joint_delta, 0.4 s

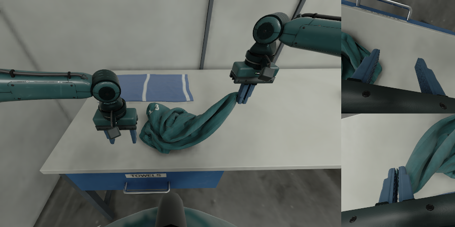R joints 109 43 -105 88 104 -89 41, 510 -235 1040, -1 1 -100, -3 100 1, 5. L joints 100 41 -108 111 92 -78 72, 423 158 940, 2 2 -100, -5 100 2, 61. Torso joints 401. Base. Head 0 42. Camera 113 0 1336, 74 0 -67, 0 -100 0

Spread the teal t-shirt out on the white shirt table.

R508504505476502482475499 L504516502510501496475500 E500500
